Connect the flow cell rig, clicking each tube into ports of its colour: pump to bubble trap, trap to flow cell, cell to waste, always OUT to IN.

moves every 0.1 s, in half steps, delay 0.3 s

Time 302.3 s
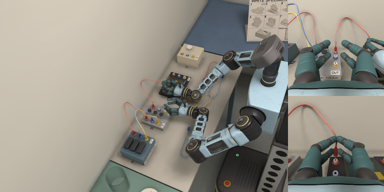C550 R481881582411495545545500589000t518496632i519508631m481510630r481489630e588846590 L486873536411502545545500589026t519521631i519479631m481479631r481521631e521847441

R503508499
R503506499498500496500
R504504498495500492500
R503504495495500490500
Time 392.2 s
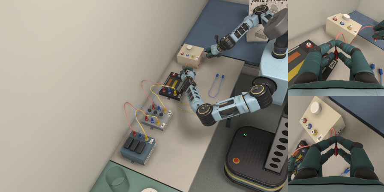C550 R559874637454577543588535531000t519496630i519505632m481511630r481490630e643822661 L519880608497535594595473513000t519503631i519494632m481490630r481511631e539837485

R442476517548460536500e509504501 L453494503506458528500e500508533
R437474517553456536500 L448492507491470540500
R431470515558456535500 L443490511478482545500
R429472514562460530500 L442488517474486545500
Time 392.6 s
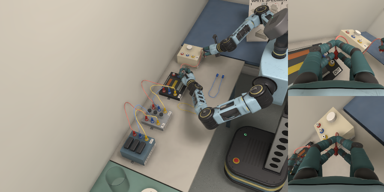C550 R553871640439564547578539548000t519497630i519506632m481511630r481490630e645823662 L514879607471520594588468534000t519503631i519494632m481490630r481511631e541842485

R428472516560466524500 L439486521484472528500
R430474517556474519500 L443486523500454512500
R439476513546482513500 L465488525514440504500
R449478510537490509500 L489492529518436505500
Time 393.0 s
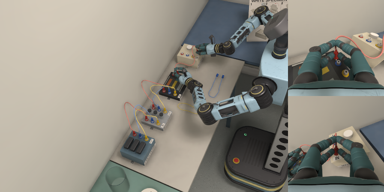C550 R539865643416531544553531579000t519497630i519505632m481511630r481490630e645824661 L503878609451516586586493551000t519503631i519494632m481490630r481511631e540839492

R453480510529500507500 L513500532511444512500
R453480510525506506500 L525506532504456519500
R457482508517510506500 L524512522499472516500
R468486506513510506500 L517516511
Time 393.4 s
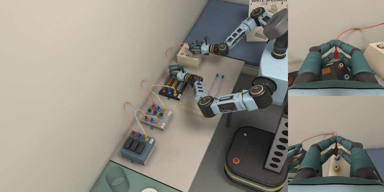C550 R528861646409512539540510591000t519497630i519505632m481511630r481490630e640826660 L494876613427509568568496573000t519503631i519494632m481490630r481511631e543842505

R481490500507508504500
L504506498
hold
hold
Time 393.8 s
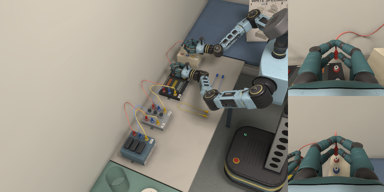C550 R521858648410504544544501590000t519497630i519505632m481511630r481490630e632827658 L497878617415502552552500585000t519503631i519494632m481490630r481511631e551846518

hold
L502504497
L506508494
L507512493
